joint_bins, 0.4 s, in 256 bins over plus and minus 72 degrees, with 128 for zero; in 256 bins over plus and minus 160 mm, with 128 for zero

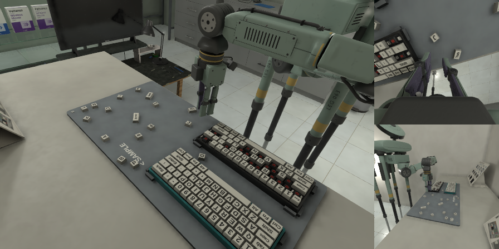R joints -59 105 74 134 -112 -91 -65, 543 -64 63, 0 0 -100, -20 -98 0, 26. Torso joints 618. Camera 949 334 440, -51 -59 -62, -79 60 8

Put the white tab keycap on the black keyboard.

144 131 131 126 128 131 124 55 128
